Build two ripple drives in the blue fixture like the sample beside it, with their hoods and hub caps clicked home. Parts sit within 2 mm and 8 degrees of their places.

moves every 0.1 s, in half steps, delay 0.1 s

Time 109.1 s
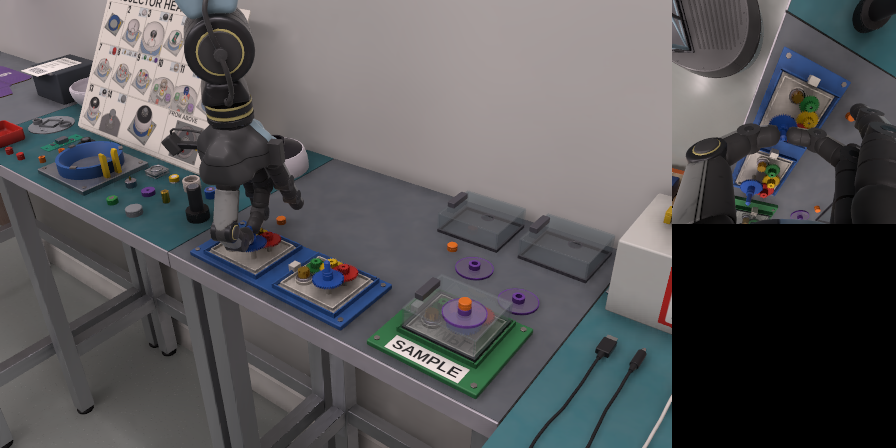C531 R466626448502600504532496595007t500483658i530595676m500513660r470603673e442444433

hold
R500500500t500502499m500496498r500502499
R500502500t500500501m500499500r500501500
Rt500499500m500501500
hold
Rt500498500m500502500r500499501
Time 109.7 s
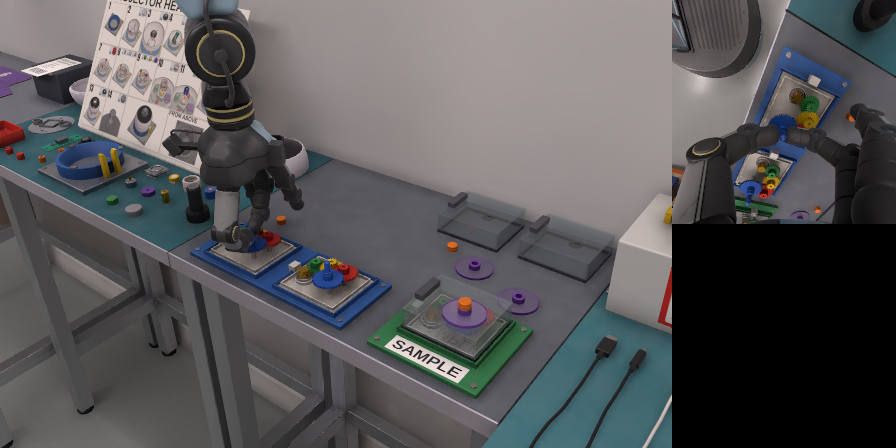C531 R466626448502600504531496595007t500483658i530595676m500513660r470603673e442444433

R500498500t500498500i500502499m500502500r500500501
R500484500t500497500i500515492m500504500r500511493
R500470500i500517491m500504500r500510493
R498460499i500516490r500517488
R498462499i500515489r500511492
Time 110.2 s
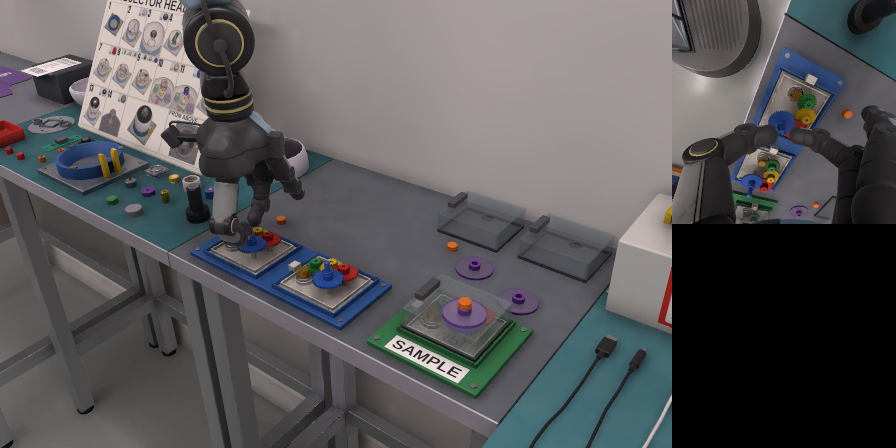C531 R466622448502600504531496595015t500480658i530609669m500518660r470610669e440442433

R500476500i500513490
Rr500505496
Rr500506495
Ri500502498r500506495
hold
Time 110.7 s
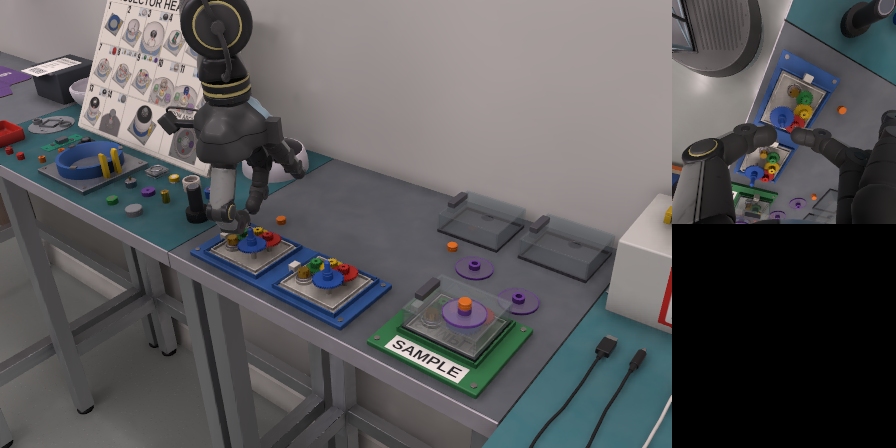C531 R466618448502600504531496595016t500479658i530624658m500518660r470622660e435438432

R502494501t500497500m500503500
R504482501500498500500t500493500m500507500
R517474505503492499500t500490500m500510500
R539474511503486499500t500488501m500511500
R568480519506474500500t500488502m500511502
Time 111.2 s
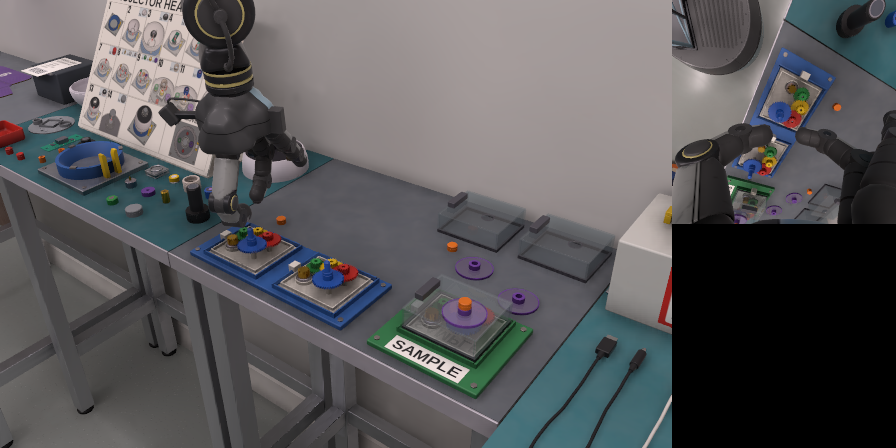C531 R468615449503600505528495596031t500472658i530625657m500526660r470625657e433436430

R591486526509464499500t500488507m500511507e544514459
R605494527513454499500t500490511m500512512e560524451
R608498530515448500500t500490514m500512514e572534445
R610500531514444501500t500490511m500511510e582544436
R611500529516442502500t500489507m500510506e584550435
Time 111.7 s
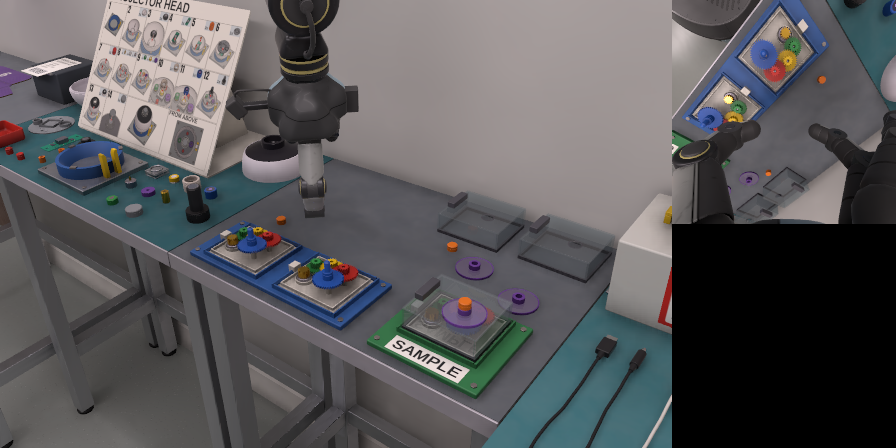C531 R491612456499599514492486599067t500455671i530625657m500545675r470625657e444440421

R610500531516442504500t500489503m500510502e584560436
R610500533515442506500t500489501m500510501e582570445
R612500532515444506500t500488500m500511500e580580456
R612502532514448508500t500488499m500511500
R606502531512454507500
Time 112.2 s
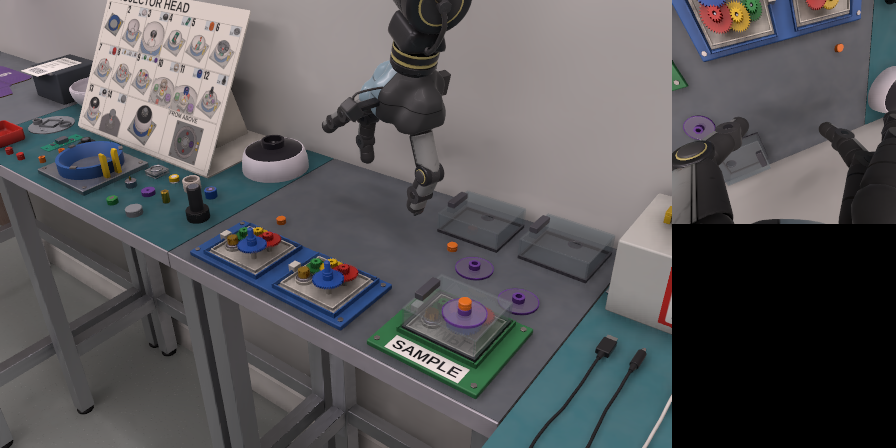C531 R519612463485596521446474580100t500438677i530625657m500561678r470625657e465456408

R592502528509464506500
R571500522505474504500
R549500517504484501500
R528500511502492501500
R511500504
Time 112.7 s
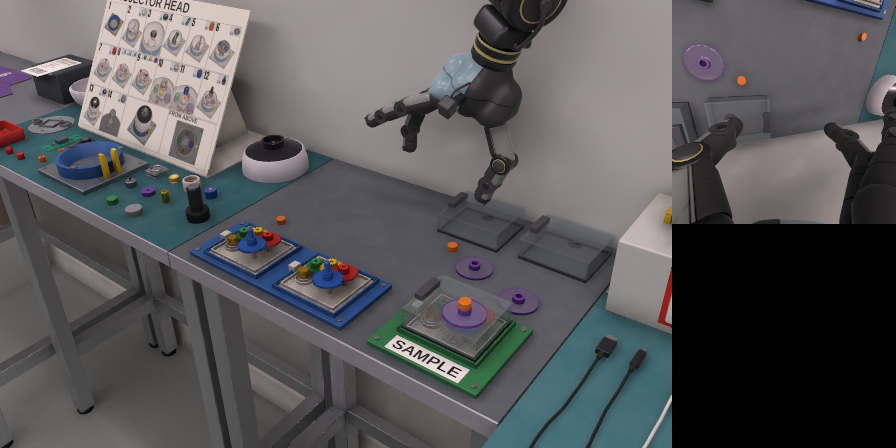C531 R538613469474594521429467562112t500431676i530625657m500567678r470625657e478476407

hold
hold
R500500500501500498500
hold
hold
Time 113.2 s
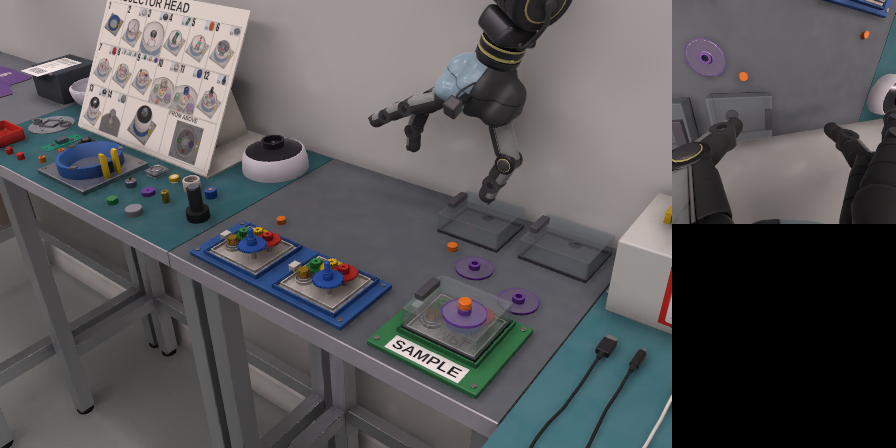C531 R539613469474594521428467561112t500431676i530625657m500567678r470625657e478477407

R500508500
R500518500
R500530500
R500532500
R500528500
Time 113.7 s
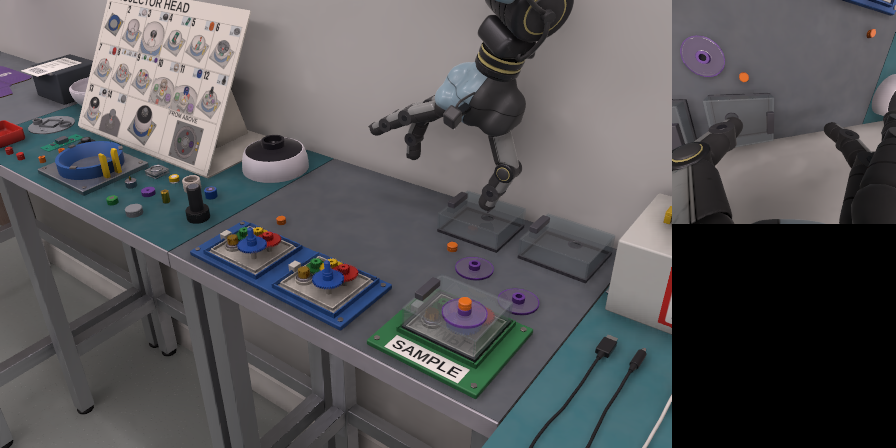C531 R539617469474594521428467561112t500431676i530625657m500567678r470625657e479479407

R498518499
R490508503
R480502503
R474502505
R474500505
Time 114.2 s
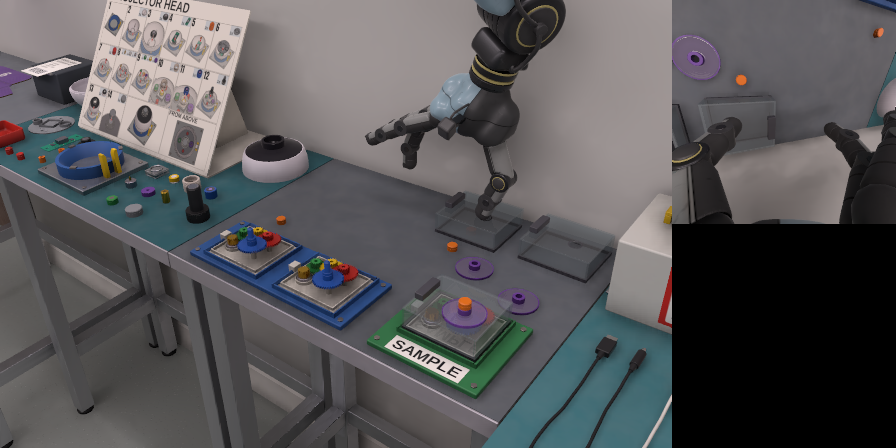C531 R537620470475595521428467561114t500430675i530625657m500567678r470625657e480480408

R481494503
R490486503
R498478499t500502501
R501476498t500501501
R500486500
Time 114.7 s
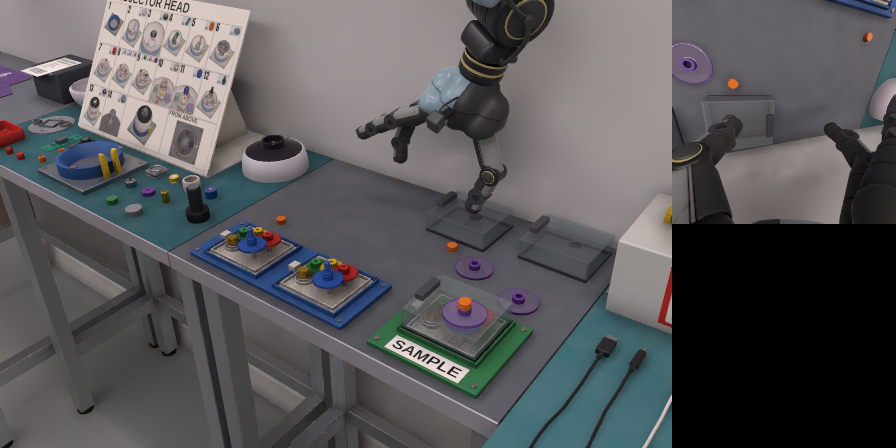C531 R534617470475594521428467561112t500431676i530625657m500567678r470625657e478477407

hold
R499500502
hold
hold
hold
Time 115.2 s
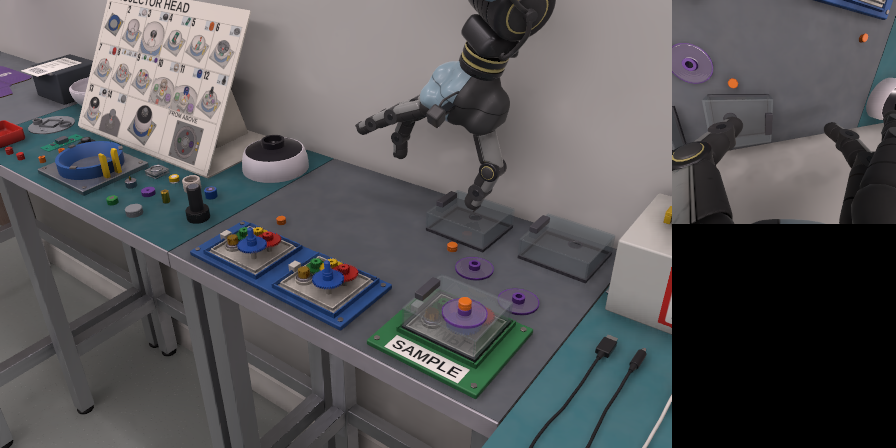C531 R534616470475594521428467561113t500431676i530625657m500567678r470625657e478476407

R509500495497500497500
R519500490494500493500
R532500485487502484500
R542502482479502477500
R543508483476502473500
R541516484478502474500
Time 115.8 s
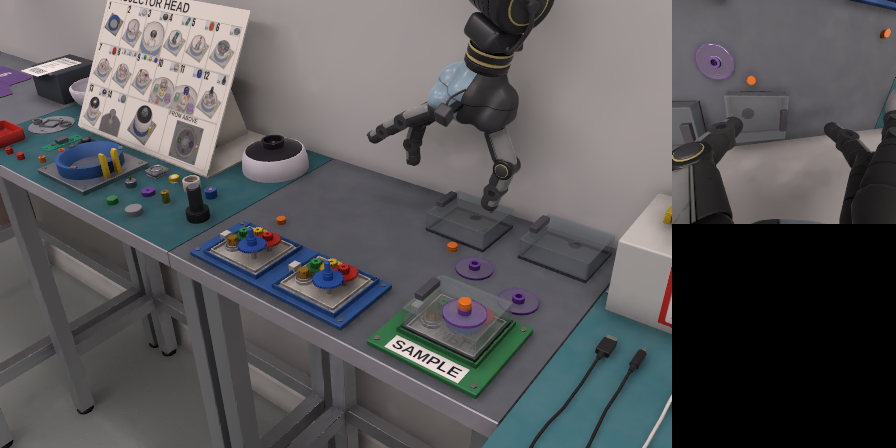C531 R540616467484598514426479564113t500431676i530625657m500567678r470625657e476474412

R527524487484502481500
R511524494489502489500
hold
R500506500
hold
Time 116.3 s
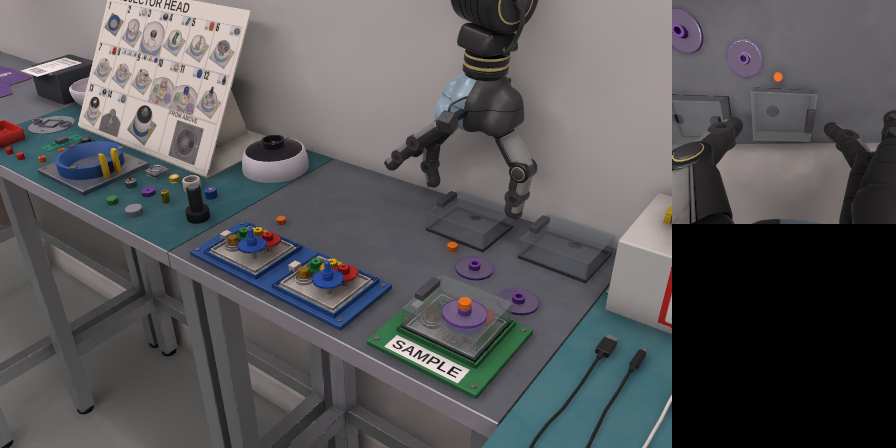C531 R546621465497600502426496567113t500431676i530625657m500567678r470625657e473475422

hold
R499508502499500497500
R497518501498500495500
R497532501
R498540499
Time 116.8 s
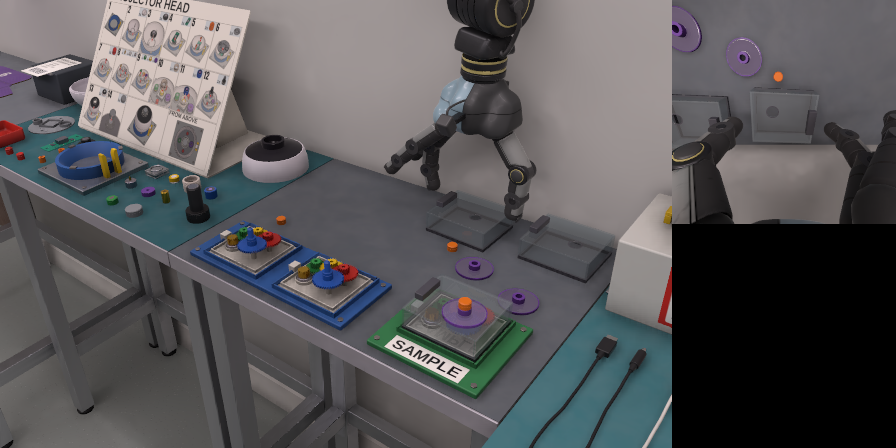C531 R546623465498600501426498567113t500431676i530625657m500567678r470625657e473475423

R501536498
R498524499
R500508500
hold
hold
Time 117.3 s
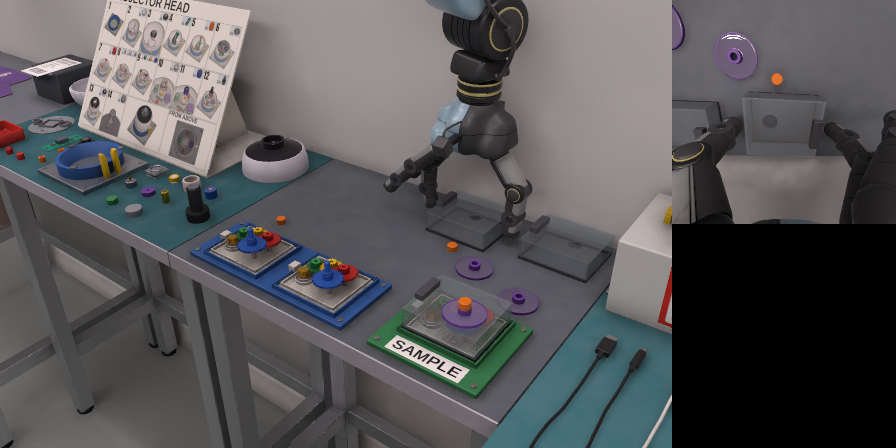C531 R546630465499600501426499567113t500431676i530625657m500567678r470625657e474479425

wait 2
Rt500503500m500497500
Rt500504500m500496500
Rm500496500
Rt500503500m500496500
Rm500495500
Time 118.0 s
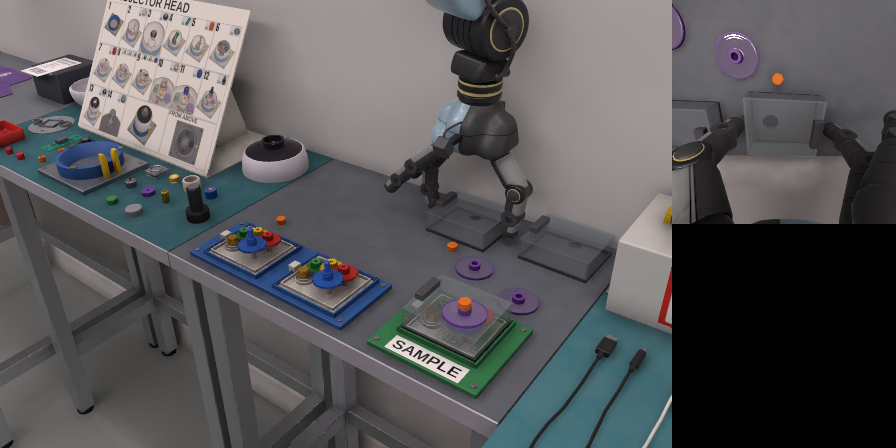C531 R546630465499600501426499567106t500434676i530625657m500563678r470625657e474479424

Rt500502500
Rt500503500m500495500
Rt500504500m500495500
hold
Rt500500499m500499500
Rt500507500i500497503m500488500r500498502
Rt500515500i500493506m500475498r500494505
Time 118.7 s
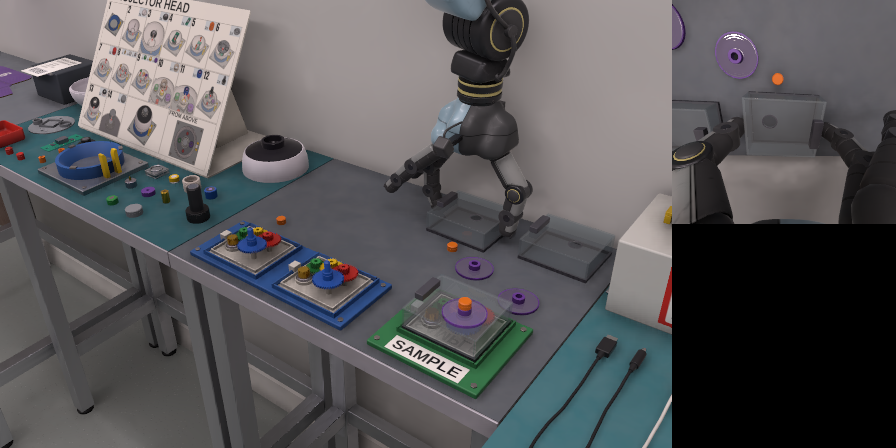C531 R546630465499600501426499567098t500437676i530625657m500558678r470625657e474479424

Rt500521500i500493506m500468496r500492507
Rt500521499i500492506r500492506
Rt500524499i500492506m500468495r500492506
Ri500492506m500467495r500492506
Ri500492505r500492505
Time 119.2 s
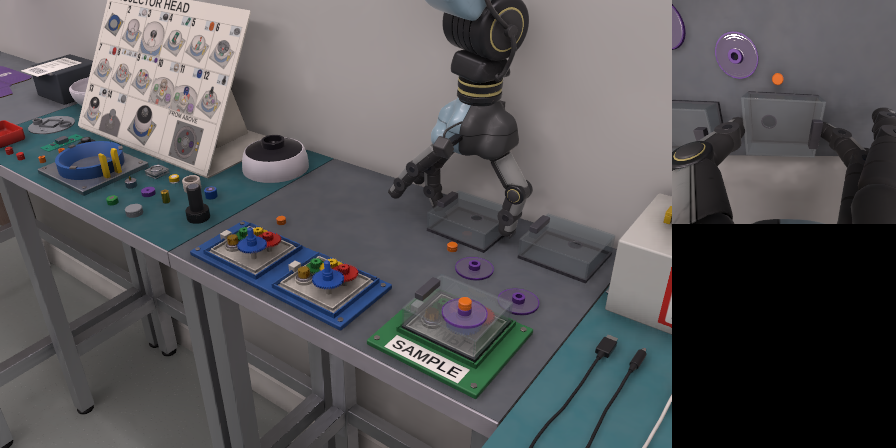C531 R546630465499600501426499567094t500438676i530616664m500555678r470616664e474479424

Ri500492505r500492505
Ri500492505r500494504
Ri500492505r500493504
R498490499i500492504r500495503
R497474501
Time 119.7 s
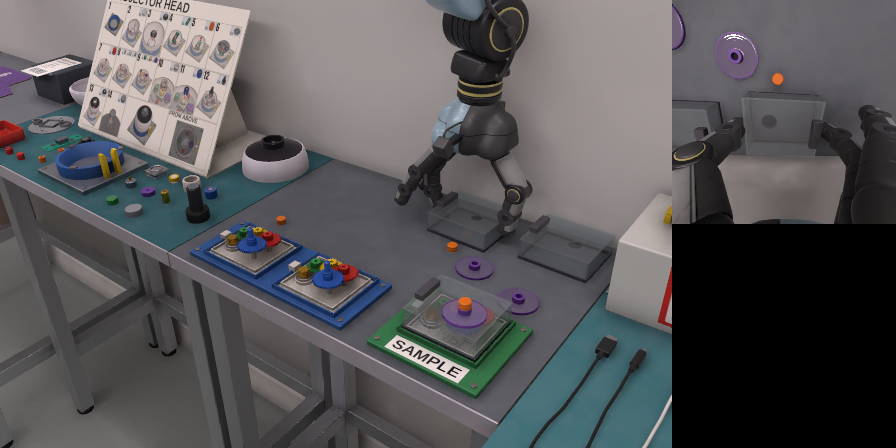C531 R546630465499600501426499567094t500438676i530603673m500555678r470604672e474479424

R492450499
R482434497i500497501r500499500
R457430494
R433438490
R406458486498498499500r500497501e444422501
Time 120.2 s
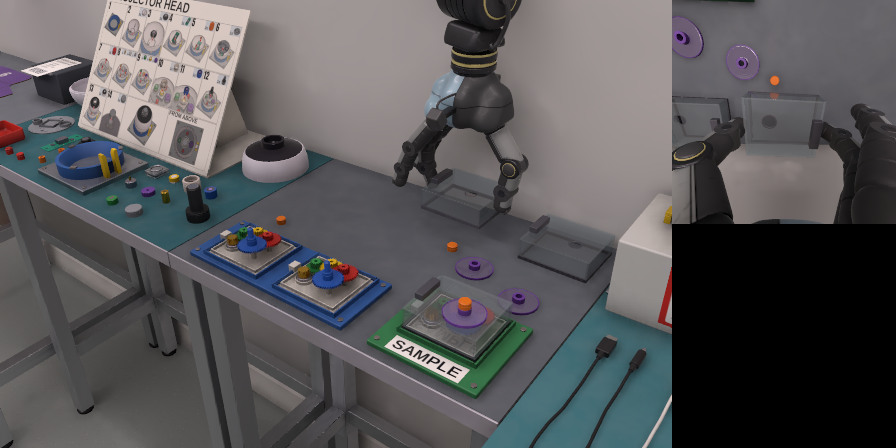C531 R542618464499600501426499567093t500439676i530595676m500555678r470600674e469469422

R390478484e444430506
R381492485r500496502e447438505
R380498482499498502500e451444500
R380500482e452450502
R380500482e451454504
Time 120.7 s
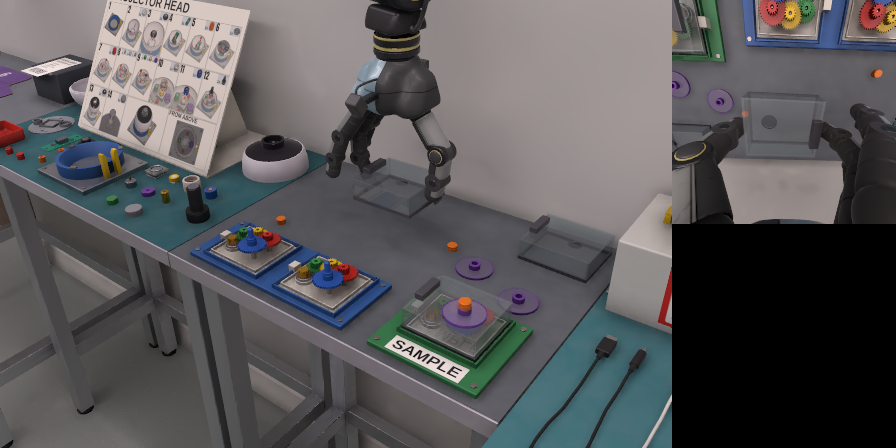C531 R515612460500600500425500566094t500438676i530595676m500555678r470596676e455451422

R382498483499498502500
R382498483
R382498483
R384500484
R396500484500498500500
